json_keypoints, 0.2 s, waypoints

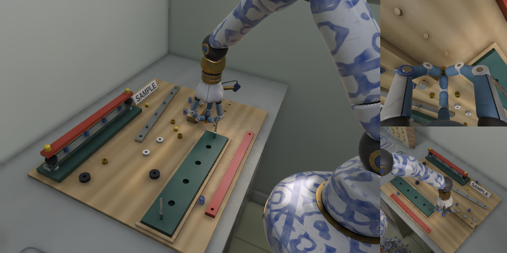R 491 -210 35, 0 0 -100, -22 98 0, 9, tips 0 -13 132, 11 6 132, -11 7 132. Base. Camera 246 485 564, 32 -73 -61, -89 -44 6
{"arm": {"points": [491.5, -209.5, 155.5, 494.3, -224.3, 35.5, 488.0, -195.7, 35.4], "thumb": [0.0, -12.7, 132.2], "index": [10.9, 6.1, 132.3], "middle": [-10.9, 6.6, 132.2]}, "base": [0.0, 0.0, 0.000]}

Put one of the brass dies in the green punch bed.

{"arm": {"points": [486.9, -189.2, 202.1, 483.6, -204.6, 82.7, 484.1, -184.6, 81.8], "thumb": [0.0, -10.4, 130.3], "index": [7.1, 3.5, 129.5], "middle": [-7.4, 4.8, 130.1]}}
